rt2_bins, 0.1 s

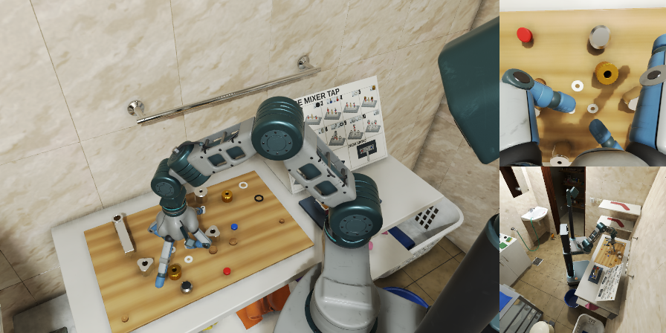R 502 -13 52, 0 0 -100, 98 18 0, 33, tips 0 -26 127, 124 0 138, 0 26 127, -124 0 138. Base. Camera 55 463 916, 34 -66 -67, -88 -47 2

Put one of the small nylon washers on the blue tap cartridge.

0 124 128 126 128 128 130 202 128 128 128 128 128 128 128 128 128 128 128 128 128 128 128
